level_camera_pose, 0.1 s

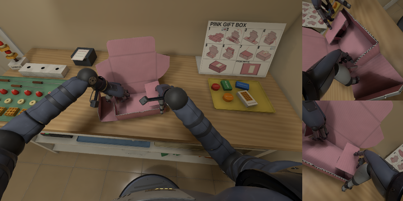R 43 520 381, -4 99 12, -14 -12 98, 76, tips 16 -12 123, 22 113 121, 6 43 74, -12 78 122, -21 39 60. L -183 567 414, -22 96 17, -96 -18 -23, 56, tips 14 -13 124, 18 -75 124, 4 -94 125, -12 -95 121, -27 -92 108. Base. Head -8 54. Camera 602, 0 81 59, 100 0 0
R511630345496599512486488598076t500500500i500500500m500500500r500500500l500500500 L454642354478596517404482477056t500500500i500500500m500500500r500500500l500500500 B500500500 E500500

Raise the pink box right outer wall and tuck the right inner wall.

R511637346500600500486500599060i502486505 L454640354478596517404482477065t500505500i502490501m500503500r500503500l499501501
